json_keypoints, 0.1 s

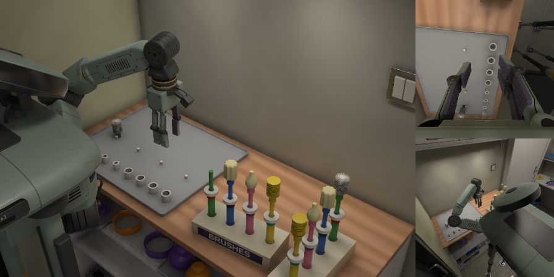R 535 -14 215, 0 -1 -100, -100 -9 0, 48. Base. Camera -240 -874 993, 60 56 -57, 67 -74 -2
{"arm": {"points": [535.3, -13.7, 334.9, 569.2, -11.5, 214.9, 501.7, -17.4, 214.8]}, "base": [0.0, 0.0, 0.000]}

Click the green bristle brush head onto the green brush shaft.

{"arm": {"points": [546.4, 39.4, 316.9, 580.2, 42.5, 196.9, 512.7, 36.5, 196.8]}, "base": [-0.2, -0.1, 0.000]}
